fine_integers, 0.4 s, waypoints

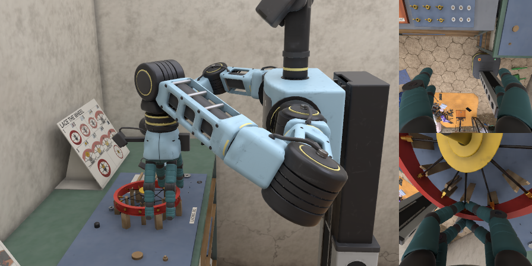R 400 -233 89, -33 8 -94, 55 -79 -26, 0, tips 18 -8 129, 19 7 129, -19 6 130, -19 -4 131. L 331 340 334, 0 0 -100, 0 -100 0, 112, tips 19 66 131, 19 -66 131, -19 -66 131, -19 66 131. Base. Camera 201 1058 683, 8 -95 -30, -100 -8 -2
40036,-23322,8926,-27757,-9179,4300,0,1834,-810,12936,1857,655,12945,-1857,565,13035,-1857,-427,13058,33114,34016,33382,-31408,3,30,11170,1855,6610,13104,1857,-6607,13105,-1857,-6608,13104,-1857,6611,13103,0,0,0

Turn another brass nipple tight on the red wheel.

40221,-23583,8761,-24637,-9887,4662,17,1826,657,12225,1857,-1722,11540,-1857,-1876,11469,-1857,2108,11350,33135,34001,33376,-31410,3,35,11170,1855,6611,13104,1857,-6607,13105,-1857,-6608,13104,-1857,6614,13101,-3,0,0
